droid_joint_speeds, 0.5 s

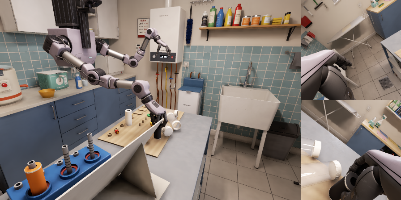R joints 53 0 36 -6 -53 11, 749 -280 94, 0 0 -100, 99 -14 0, 35, tips 15 20 124, 23 70 125, 5 71 125, -11 40 66, -27 38 59. L joints 57 26 95 27 -115 2, 592 425 424, 0 0 -100, -100 0 0, 96, tips 15 12 123, 26 -105 124, 5 -106 125, -16 -106 122, -40 -102 103. Torso joints 795. Base. Camera 935 -1012 496, -29 90 -33, 95 31 1

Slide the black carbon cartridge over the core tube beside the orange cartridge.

[-0.04, 0.01, 0.21, 0.02, -0.18, -0.02, 0.82, 0.002, 0.028, -0.008, -0.002, -0.014, -0.002, 0.000, -0.014, -0.004, 0.000, 0.000, -0.009, 0.001, 0.000, -0.008, 0.00, 0.00, 0.00, 0.00, 0.00, 0.00, 0.00, 0.000, 0.000, 0.000, 0.000, 0.000, 0.000, 0.000, 0.000, 0.000, 0.000, 0.000, 0.000, 0.000, 0.000, 0.000, 0.000, 0.000, 0.000, 0.000]
